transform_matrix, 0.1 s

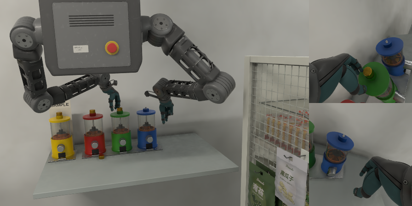R 372 -317 199, 0 1 -100, 91 -42 -1, 26, tips 16 19 124, 16 76 126, 6 44 74, -10 40 66. L 516 -46 255, 0 -1 -100, -91 42 0, 40, tips 13 -19 124, 24 -74 125, 7 -74 125, -10 -40 66. Base. Camera -1067 -79 572, 97 -12 -19, -13 -99 -3
right matrix: 0.420 0.908 0.000 0.372 0.907 -0.420 0.013 -0.317 0.012 -0.006 -1.000 0.199; gripper: 0.026; thumb: 0.016 0.019 0.124; index: 0.016 0.076 0.126; middle: 0.006 0.044 0.074; ring: -0.010 0.040 0.066
left matrix: -0.424 -0.906 0.003 0.516 -0.906 0.424 -0.006 -0.046 0.004 -0.005 -1.000 0.255; gripper: 0.040; thumb: 0.013 -0.019 0.124; index: 0.024 -0.074 0.125; middle: 0.007 -0.074 0.125; ring: -0.010 -0.040 0.066
base: 0.000 0.000 0.000

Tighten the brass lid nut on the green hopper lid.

right matrix: 0.420 0.907 -0.002 0.370 0.907 -0.420 0.012 -0.316 0.011 -0.007 -1.000 0.198; middle: 0.006 0.043 0.074
left matrix: -0.425 -0.905 0.001 0.501 -0.905 0.425 -0.004 -0.069 0.003 -0.002 -1.000 0.253; thumb: 0.014 -0.019 0.124
